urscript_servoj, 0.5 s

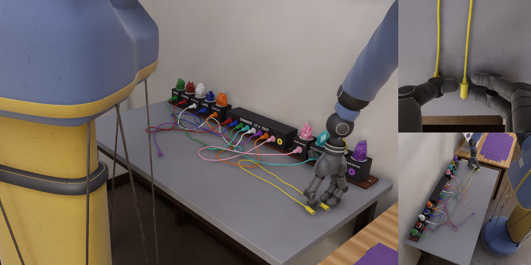R joints 62 89 -117 108 -40 -12 141, 310 -663 8, -7 5 -100, 78 -62 -9, 18, tips 0 -21 159, 15 20 160, -15 19 160. Torso joints 918. Base. Camera -837 -649 723, 86 30 -41, 34 -94 2
servoj([1.0845, 1.5516, -2.0459, 1.8836, -0.6955, -0.2058, 2.4603])
rq_move(225)
set_thumb([0.000, -0.021, 0.159])
set_index([0.015, 0.020, 0.160])
set_middle([-0.015, 0.019, 0.160])
set_torso([0.918])
set_base([0.000, 0.000, 0.0000])

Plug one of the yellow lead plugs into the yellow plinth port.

servoj([1.1487, 1.5398, -2.1274, 1.8735, -0.6737, -0.2053, 2.4601])
rq_move(242)
set_thumb([0.000, -0.019, 0.159])
set_index([0.015, 0.010, 0.160])
set_middle([-0.015, 0.016, 0.160])
set_torso([0.919])
set_base([0.000, 0.000, 0.0004])
